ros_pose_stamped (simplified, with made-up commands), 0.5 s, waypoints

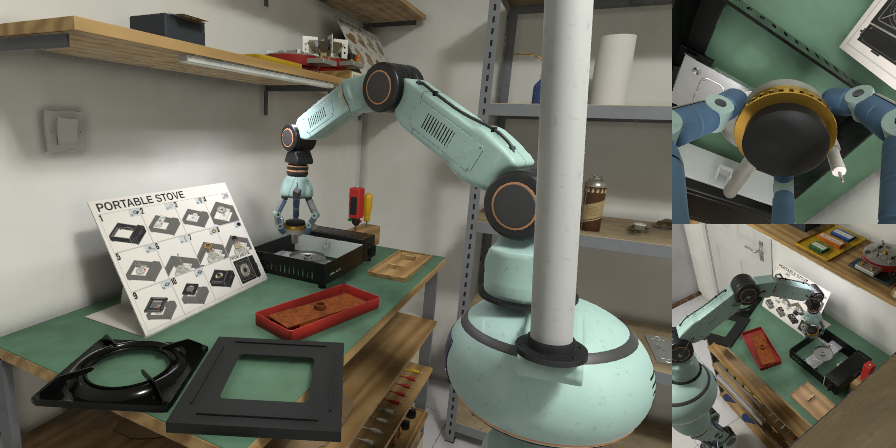R 606 -216 149, 2 -1 -100, 100 5 2, 61, tips 0 -38 146, 34 19 146, -34 19 146. Base. Camera -70 846 443, 45 -87 -22, -88 -46 4
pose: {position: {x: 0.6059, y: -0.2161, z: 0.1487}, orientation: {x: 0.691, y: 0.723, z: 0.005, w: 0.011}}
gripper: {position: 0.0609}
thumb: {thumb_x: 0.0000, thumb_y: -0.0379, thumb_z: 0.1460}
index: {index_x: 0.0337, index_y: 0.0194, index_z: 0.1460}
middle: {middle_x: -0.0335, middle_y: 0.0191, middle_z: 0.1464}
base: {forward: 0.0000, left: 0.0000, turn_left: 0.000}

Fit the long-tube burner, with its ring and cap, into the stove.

pose: {position: {x: 0.6097, y: -0.2952, z: 0.1557}, orientation: {x: 0.710, y: 0.704, z: 0.002, w: 0.011}}
gripper: {position: 0.0461}
thumb: {thumb_x: 0.0000, thumb_y: -0.0157, thumb_z: 0.1387}
index: {index_x: 0.0071, index_y: 0.0032, index_z: 0.1351}
middle: {middle_x: -0.0070, middle_y: 0.0029, middle_z: 0.1354}
